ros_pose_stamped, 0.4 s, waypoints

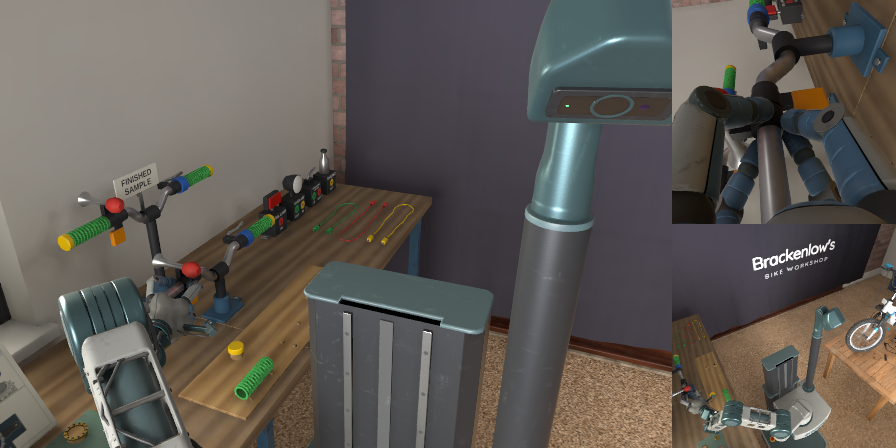R -411 -561 936, -92 -38 -10, 35 -71 -61, 18, tips 0 -26 157, 9 0 158, 0 11 158, -33 0 156. Base. Camera 384 158 1570, -83 -36 -42, -39 92 -2
pose: {position: {x: -0.4109, y: -0.5615, z: 0.9363}, orientation: {x: -0.641, y: -0.372, z: 0.665, w: 0.093}}
gripper: {position: 0.0181}
thumb: {thumb_x: 0.0000, thumb_y: -0.0258, thumb_z: 0.1567}
index: {index_x: 0.0092, index_y: 0.0000, index_z: 0.1578}
middle: {middle_x: 0.0000, middle_y: 0.0112, middle_z: 0.1580}
ring: {ring_x: -0.0328, ring_y: 0.0000, ring_z: 0.1565}
base: {forward: 0.0000, left: 0.0000, turn_left: 0.000}

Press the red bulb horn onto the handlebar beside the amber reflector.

pose: {position: {x: -0.4307, y: -0.5611, z: 0.9361}, orientation: {x: -0.642, y: -0.372, z: 0.664, w: 0.094}}
gripper: {position: 0.0025}
thumb: {thumb_x: 0.0000, thumb_y: -0.0199, thumb_z: 0.1547}
index: {index_x: -0.0038, index_y: 0.0000, index_z: 0.1508}
middle: {middle_x: 0.0000, middle_y: -0.0023, middle_z: 0.1510}
ring: {ring_x: -0.0228, ring_y: 0.0000, ring_z: 0.1535}
base: {forward: 0.0002, left: 0.0000, turn_left: 0.002}
